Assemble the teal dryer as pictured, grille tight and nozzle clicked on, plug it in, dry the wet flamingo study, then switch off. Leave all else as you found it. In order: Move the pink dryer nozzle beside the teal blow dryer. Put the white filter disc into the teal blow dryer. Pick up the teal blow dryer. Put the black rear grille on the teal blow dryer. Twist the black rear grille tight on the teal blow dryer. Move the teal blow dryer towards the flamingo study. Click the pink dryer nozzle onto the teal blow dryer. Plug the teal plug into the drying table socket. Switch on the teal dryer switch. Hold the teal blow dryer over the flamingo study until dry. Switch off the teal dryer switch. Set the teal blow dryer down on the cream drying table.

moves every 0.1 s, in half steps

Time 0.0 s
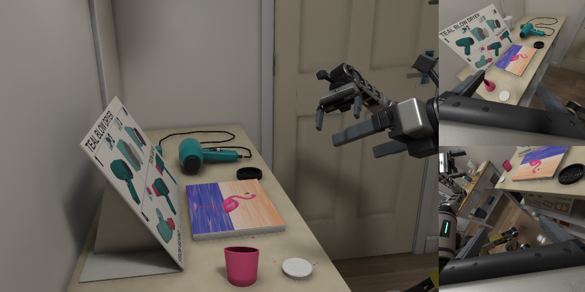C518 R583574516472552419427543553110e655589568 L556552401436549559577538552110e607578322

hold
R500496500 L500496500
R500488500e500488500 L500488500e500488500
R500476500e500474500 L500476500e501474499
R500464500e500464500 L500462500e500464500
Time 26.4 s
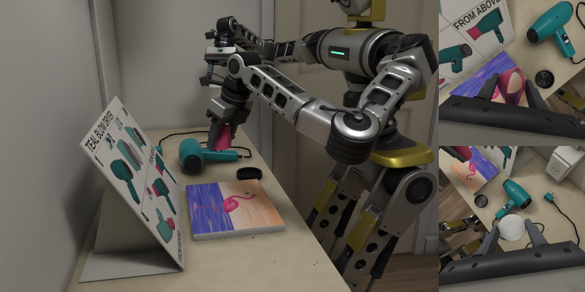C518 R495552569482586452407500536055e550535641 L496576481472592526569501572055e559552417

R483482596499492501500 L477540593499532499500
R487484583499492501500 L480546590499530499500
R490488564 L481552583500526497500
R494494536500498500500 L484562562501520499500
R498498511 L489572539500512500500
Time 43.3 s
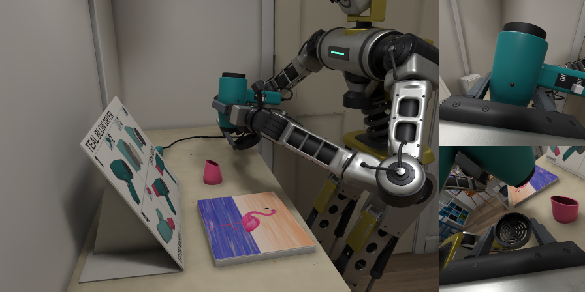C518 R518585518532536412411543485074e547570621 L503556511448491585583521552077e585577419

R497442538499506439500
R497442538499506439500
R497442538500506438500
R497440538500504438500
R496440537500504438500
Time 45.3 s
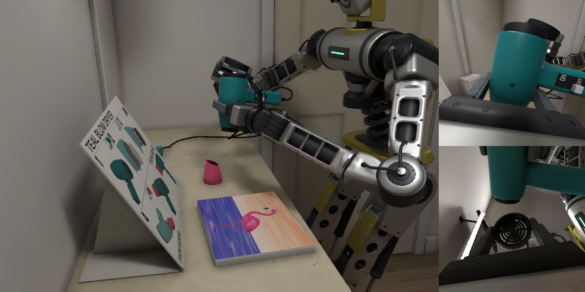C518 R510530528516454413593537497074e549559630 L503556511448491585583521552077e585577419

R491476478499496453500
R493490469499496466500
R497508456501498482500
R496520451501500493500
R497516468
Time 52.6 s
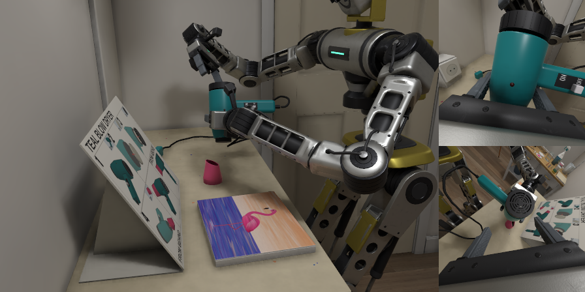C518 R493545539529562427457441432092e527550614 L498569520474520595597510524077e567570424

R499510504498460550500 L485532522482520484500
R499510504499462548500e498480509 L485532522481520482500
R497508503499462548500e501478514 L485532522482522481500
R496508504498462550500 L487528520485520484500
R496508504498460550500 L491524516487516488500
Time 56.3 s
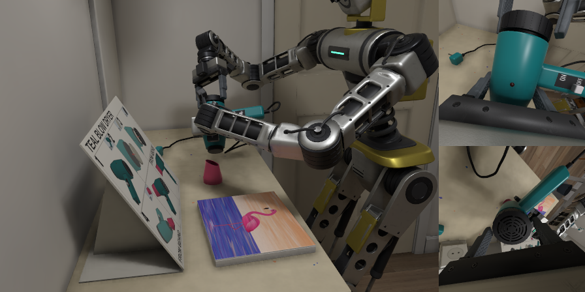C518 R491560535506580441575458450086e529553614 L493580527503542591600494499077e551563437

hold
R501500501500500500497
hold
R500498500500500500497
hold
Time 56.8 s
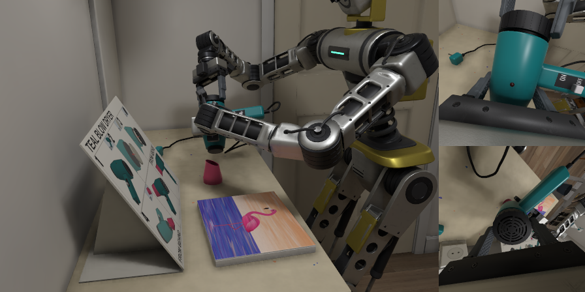C518 R491560535505580440575458450077e529553614 L493580527503542591600494499077e551563437

R500500500500500500497
hold
R500500500500500500497
hold
R500500500500500500497
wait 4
R500500500501506496500
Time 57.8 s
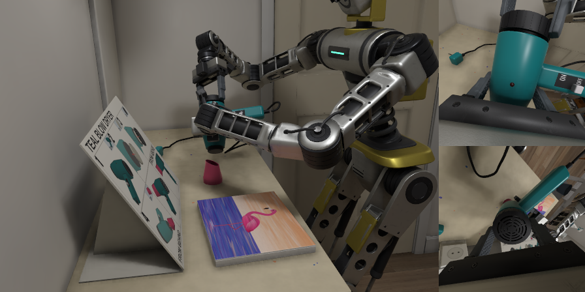C518 R491560535506580440575457450073e529553614 L493580527503542591600494499077e551563437

R500500500503534476500 L500498500500496503500
R500500500505564453500 L499498501500492506500
R501500499506578443500 L500498500500490506500
R501500499506580440500 L499498499500490506500
R500500500506582440500 L497498500499490507500
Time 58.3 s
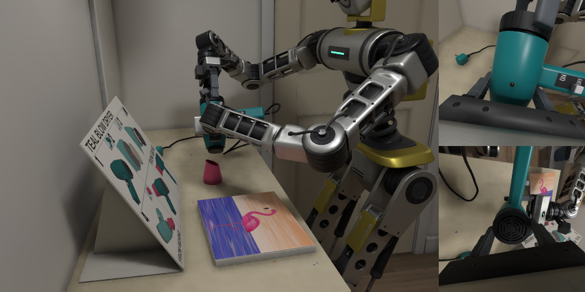C518 R491560534506580441519441422073e529553615 L492580527495542591600499506077e553564434

R500500500506582440500 L497498500499490507500
R500500500506582440500 L497498500499490507500
R500500500506582440500 L497498500499490507500
R500500500506582440500 L497498500499490507500
R503500500506580440500 L500498500499490507500
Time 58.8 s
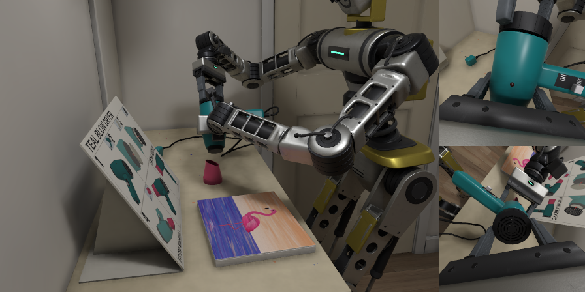C518 R491560535505580440432459439073e529552615 L491580527484542589599506515077e555564431

R501500499506580440500 L499498499499490507500
R500500500506580440500e500502497 L499498499499490507500
R500500500506582440500 L497498500499490507500
R500500500506582440500 L497498500499490507500
R501498499506580440500 L499498499500490506500
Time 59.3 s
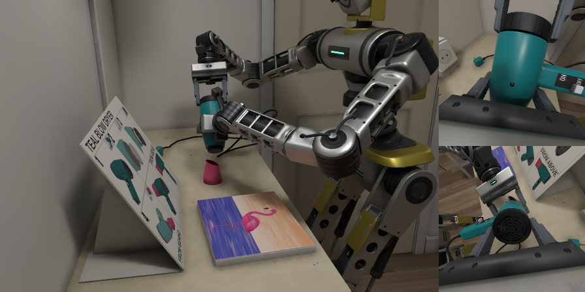C518 R491560535505580440401510505073e529552616 L491580527472541587596513525077e557564429

R501498499506580440500 L499498499500490506500
R500498500506582440500 L497498500499490507500
R501500501506582440500 L497498500499490507500
R503500500506582440500 L499498499499490507500
R501500499506582440500 L499498499500490506500
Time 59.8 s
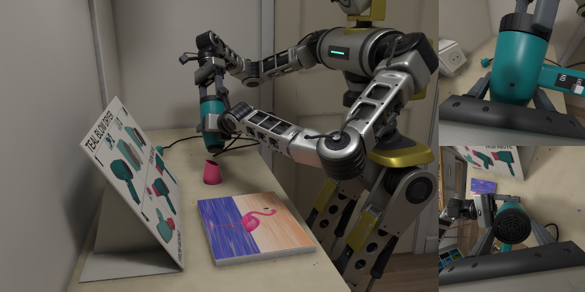C518 R491560535505580441449553568073e529550616 L490579527462539584592520533077e559565427

R500498500506582440500 L499498499500490506500
R500500500506582440500 L497498500499488507500
R500500500506582440500 L497498500499488507500
R500498500506582440500 L497498500499490507500
R500498500506582440500 L499498501499490507500
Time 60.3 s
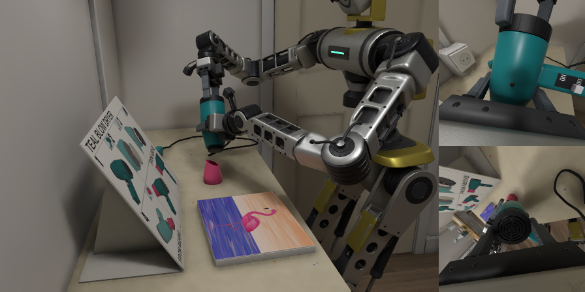C518 R491560535505580441539553575073e529549617 L490579527451536579587526542077e562568427

R500500500506580440500 L500498500499490507500
R500500500505580442500e500504500 L500498500497490506500
R500498500506582440500 L497498500499490507500e510518509
R500498500506582440500 L497498500499490507500
R501498499505580442500 L499498499499490507500
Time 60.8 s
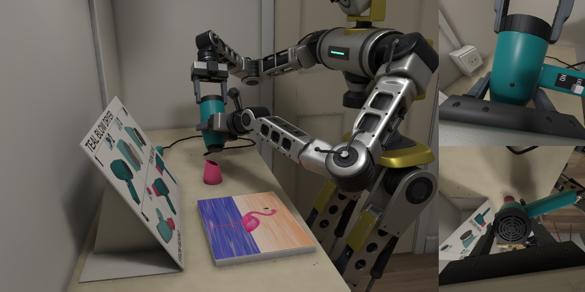C518 R491560535505581441597510523073e529549617 L489579527441533574581532550077e565573430

R501500499503572449500 L499498499499492507500
R500498500504558457500 L499498499500492506500
R499500501502534474500
R499500501500514489500 L497496497
R500500500501506496507 L497496497500496503500
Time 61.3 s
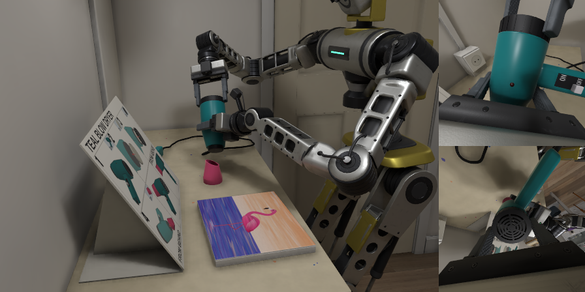C518 R491560534505580440597481483074e529548618 L489579527438532572578534552077e567576432

R501500501
R501500501501502499507 L500498500503496503500
L500498500501496501500
hold
hold
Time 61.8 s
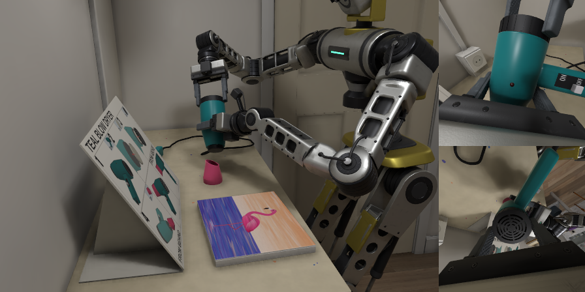C518 R491560535505581441596481482074e529548618 L489579527437532571577535553077e567577432

R500500500499502499510
hold
hold
hold
R500496503 L500496500
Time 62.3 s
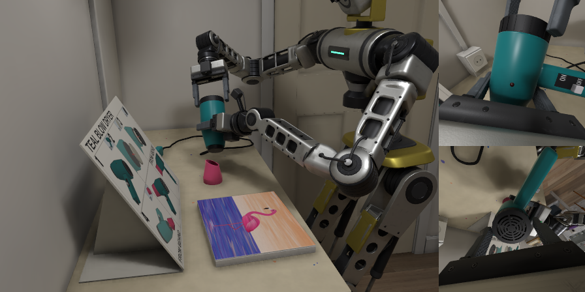C518 R491560535505580440596480481084e529548618 L489579527436531570576536554077e568578433

R499474518
R497454533501498501500
R493458531500490511500
R492476520499482518500 L503498494501500499500
R495490509501484514500 L514498470503500494500
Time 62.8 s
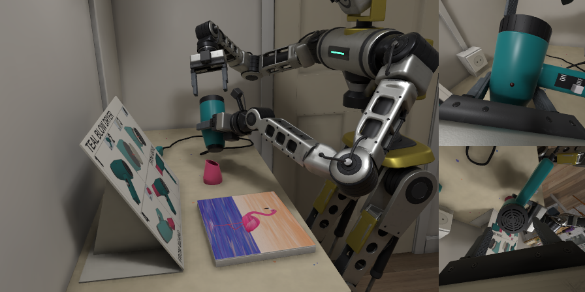C518 R490552541503580441598487488084e529545620 L489579526436531570576535554077e568577432

R497498503500490508500 L529498439504500487500
R494510492499482518500 L539498413504498484500
R489522485499466534500 L544496402503498481500
R488530484500458544500 L545496398503498479500e554436409
R487528482500456544500 L544496396503498479500e559424413
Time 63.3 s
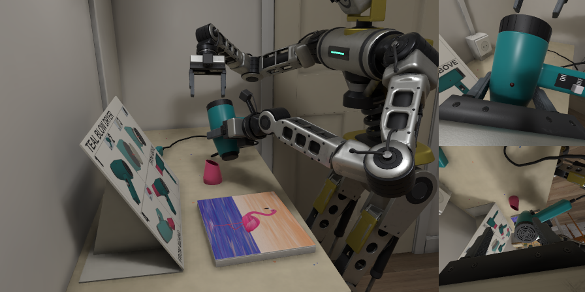C518 R488556539498581441599510512084e529547619 L499578504440539570580523555077e579567412

R487528482500454544500 L547496396505496480500e568420424
R487528482499454545500 L545496398505496480500
R487528482499456545500 L539496411503498481500
R487528482499456545500 L530496429502498486500
R487528482499456545500 L518498460
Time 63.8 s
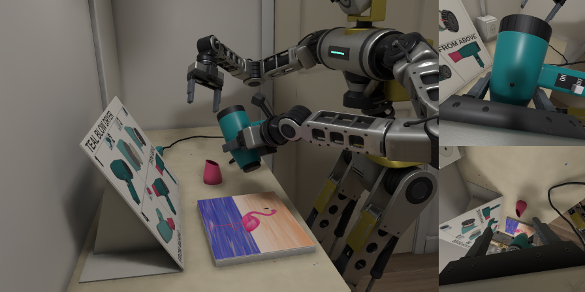C518 R484564534491578439573547549084e531551618 L509578480446546570581508558077e596548397

R487526482499456545500
R487526482499456545500 L500496500501500499500
R489526482499456545500
R495528482501456547500 L499498499
R499528480502458548500
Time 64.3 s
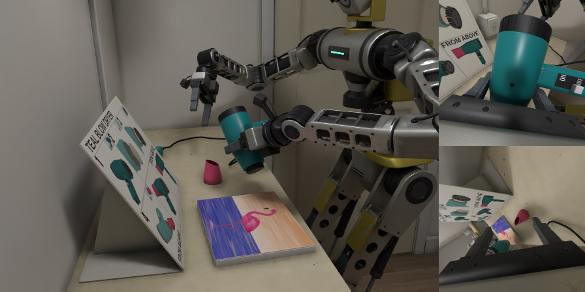C518 R481571529485573433523568569084e533556618 L510578478446547570581507558077e597547396

R503530481502460548500
R509532484501462550500
R515532484502464551500
R519530482502464554500
R522530482502464554500
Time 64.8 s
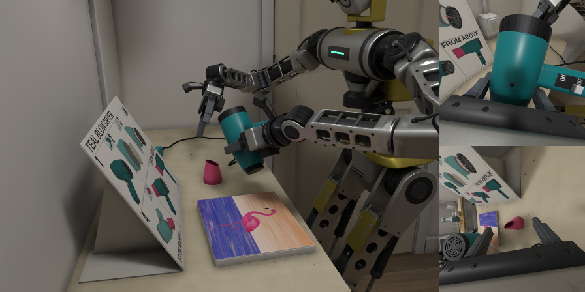C518 R484579524477566428466564569084e538560620 L510578478446547570581507558077e597547397

R522532485501464552500
R522532482501466552500
R522532482502466551500
R525530482502464551500
R523530483501466552500
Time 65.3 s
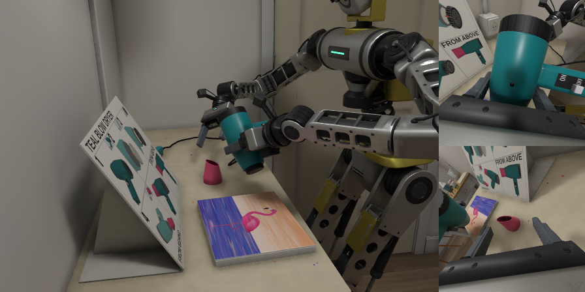C518 R490588519473555421421535551084e544564623 L510578478446547570581507558077e597547396

R523530483501468550500
R521526486502470545500
R515520489501476534500
R512514492501484523500
R507506495501492514500
